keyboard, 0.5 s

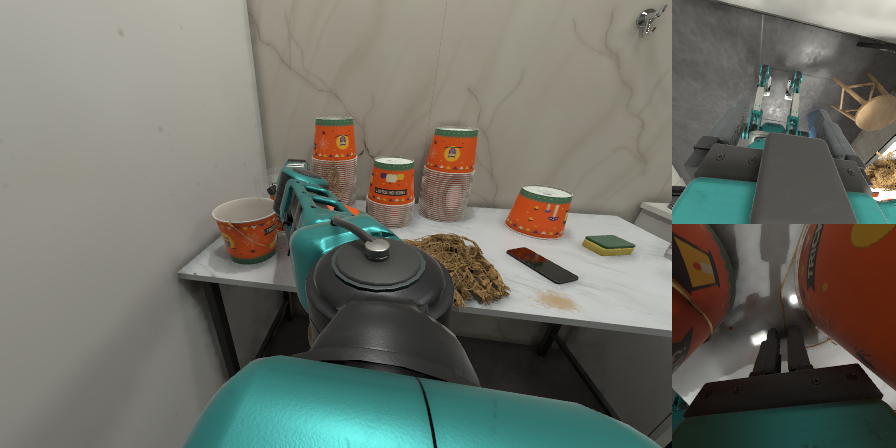R -126 389 716, -8 100 2, 24 0 97, 15. L -302 173 -39, 0 100 0, 17 0 99, 94. Camera 402, 0 44 90, 100 0 0

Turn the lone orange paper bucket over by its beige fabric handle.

R> x15
